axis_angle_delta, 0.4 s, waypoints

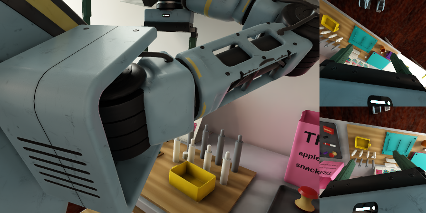R 372 -220 367, 0 0 -100, 0 100 0, 110. L 358 67 454, 0 0 -100, 0 100 0, 110. Base. Camera -158 -386 417, 91 31 -29, 33 -94 5

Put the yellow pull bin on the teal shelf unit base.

right position: 0.1 0.3 0.0; rotation: -1.00 0.07 0.03 0.1
left position: 0.1 0.2 0.0; rotation: -0.97 0.21 0.12 0.1
base: 1.5 3.8 -3.7
